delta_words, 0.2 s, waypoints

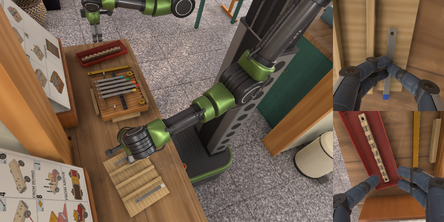R -246 661 870, 0 100 0, 38 0 -93, 28, tips 0 -23 145, 12 22 147, -12 22 147. L -46 784 351, 0 100 0, -55 0 84, 0, tips 0 7 145, 12 -6 146, -12 -6 147. Base. Camera 808, 10 81 58, 99 -12 0

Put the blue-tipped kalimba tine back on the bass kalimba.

R right 0 open 1t500500501i500500500m500500500 L left 1 up 14 away 3 tipaway 0 open 1t500491495i500508496m500508496 B500500500
